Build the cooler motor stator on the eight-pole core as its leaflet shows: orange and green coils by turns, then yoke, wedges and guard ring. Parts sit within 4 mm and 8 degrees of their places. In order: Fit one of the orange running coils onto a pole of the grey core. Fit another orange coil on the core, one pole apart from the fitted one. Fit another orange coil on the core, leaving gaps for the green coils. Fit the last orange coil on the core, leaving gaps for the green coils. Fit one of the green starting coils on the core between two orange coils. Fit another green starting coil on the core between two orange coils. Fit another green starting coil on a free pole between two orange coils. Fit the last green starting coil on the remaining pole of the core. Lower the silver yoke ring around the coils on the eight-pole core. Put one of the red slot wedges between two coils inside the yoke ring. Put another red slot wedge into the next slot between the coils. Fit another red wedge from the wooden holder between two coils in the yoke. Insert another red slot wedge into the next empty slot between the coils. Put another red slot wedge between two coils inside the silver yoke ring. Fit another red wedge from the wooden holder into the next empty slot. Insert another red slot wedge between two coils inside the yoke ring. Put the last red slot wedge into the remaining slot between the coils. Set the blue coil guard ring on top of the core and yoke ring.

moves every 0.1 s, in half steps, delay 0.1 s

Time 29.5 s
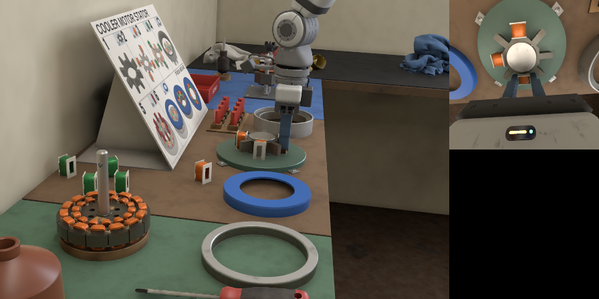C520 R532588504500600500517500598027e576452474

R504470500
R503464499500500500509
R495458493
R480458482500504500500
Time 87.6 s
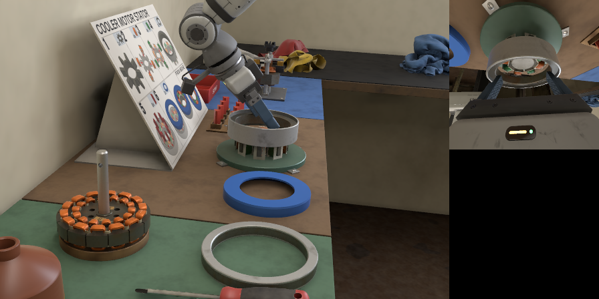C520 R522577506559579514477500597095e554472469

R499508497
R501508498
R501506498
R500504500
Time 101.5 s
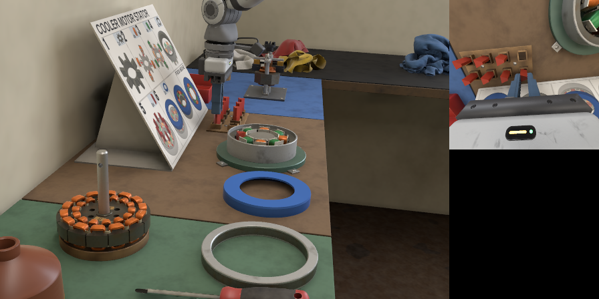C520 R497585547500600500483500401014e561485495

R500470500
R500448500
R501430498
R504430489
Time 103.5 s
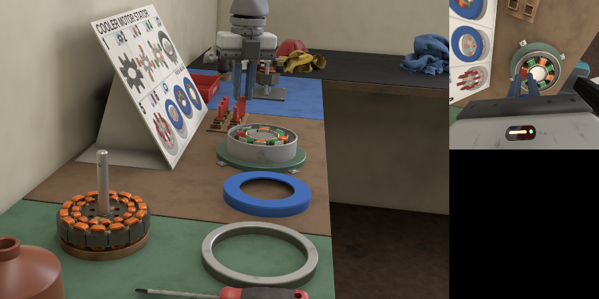C520 R511567507500600500592500540014e575451469

R517498452501414498500
R510500469501434498500
R507506479498454499500
R506518485498476499500
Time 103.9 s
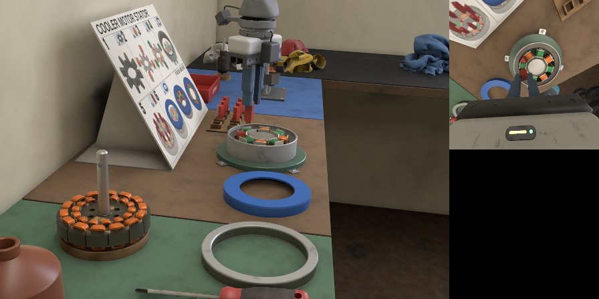C520 R514566498500600500557500582014e576448465

R506532485
R504530489
R501520494
hold
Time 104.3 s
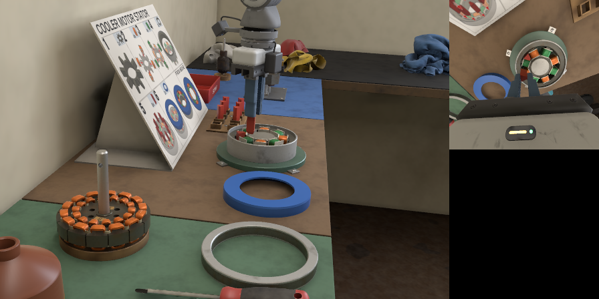C520 R515572496501600500551500586014e574449465

hold
R500500500
hold
hold
R500506500502500501500
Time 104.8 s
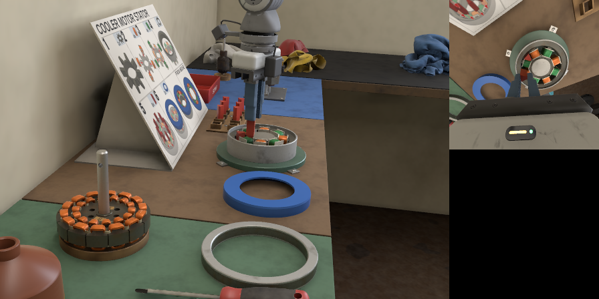C520 R515572496501600500552500586014e574450465

R501512498
R501522498501500503500
R500528500
R501534503
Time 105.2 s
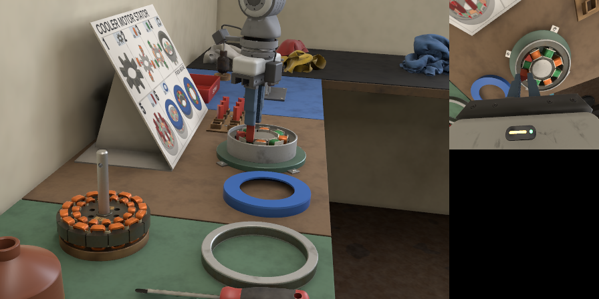C520 R515576496499600500552500586014e573451466

R501536503
R502530501
R502522501500500500510
R502512501500500500507
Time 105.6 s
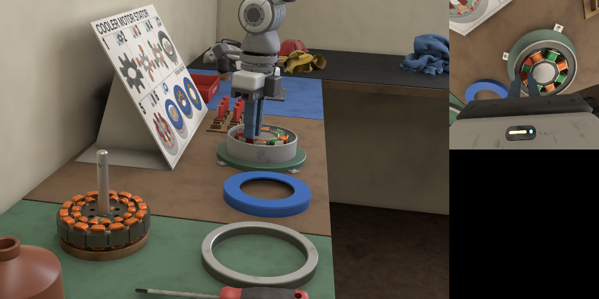C520 R515582496499600500552500586014e570454468

R500504500
hold
hold
hold
hold
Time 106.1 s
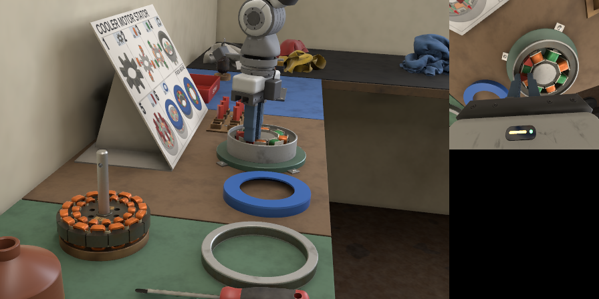C520 R515583496499600500552500586020e570454468

hold
hold
hold
R500490500
R501480503500500500508
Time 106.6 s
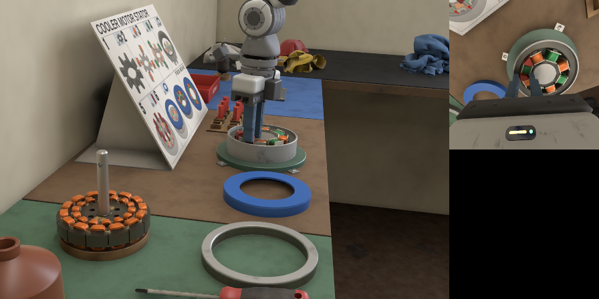C520 R515583496499600500552500586021e570454468

R499466515500498500500
R498462533500496500500
R492474569500488500500
R491492600501482498500
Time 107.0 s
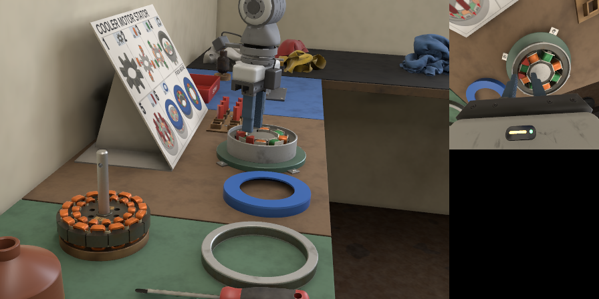C520 R514576500499600500550500587029e572453470

R489504621501478498500
R488506626500478500500
R488506626500478500500
R488506626500478500500
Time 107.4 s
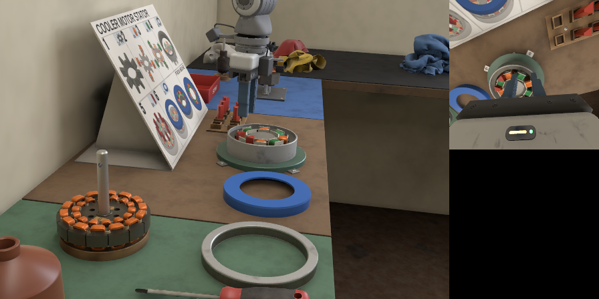C520 R512577524500600500536500593029e570462483

R488506626500476500500
R490506622502478501500
R492506603502482501500
R493506576503486499500
